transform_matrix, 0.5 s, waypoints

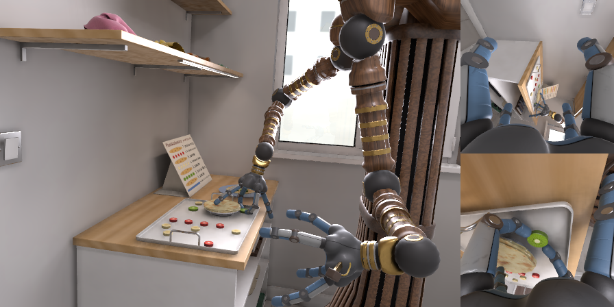R 459 -157 5, 24 16 -96, -56 83 0, 39, tips 0 -29 162, 140 0 163, -1 29 162, -139 0 163. L 239 561 143, 92 -31 -25, 39 62 68, 195, tips 0 110 179, 110 0 179, 0 -110 179, -110 0 179. Base. Camera 213 1417 512, 20 -97 -16, -98 -21 5
right matrix: -0.795 -0.555 0.243 0.459 -0.531 0.832 0.162 -0.157 -0.292 0.000 -0.956 0.005; gripper: 0.039; thumb: 0.000 -0.029 0.162; index: 0.140 0.000 0.163; middle: -0.001 0.029 0.162; ring: -0.139 0.000 0.163
left matrix: 0.049 0.394 0.918 0.239 0.719 0.624 -0.306 0.561 -0.693 0.675 -0.253 0.143; gripper: 0.195; thumb: 0.000 0.110 0.179; index: 0.110 0.000 0.179; middle: 0.000 -0.110 0.179; ring: -0.110 0.000 0.179
base: 0.000 0.000 0.000

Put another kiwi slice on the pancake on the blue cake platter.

right matrix: -0.796 -0.555 0.242 0.459 -0.530 0.832 0.163 -0.157 -0.292 0.001 -0.957 0.013; gripper: 0.036; thumb: 0.000 -0.029 0.163; index: 0.136 0.000 0.165; middle: 0.000 0.028 0.162; ring: -0.134 0.000 0.167
left matrix: 0.050 0.393 0.918 0.239 0.719 0.624 -0.306 0.561 -0.693 0.676 -0.251 0.143
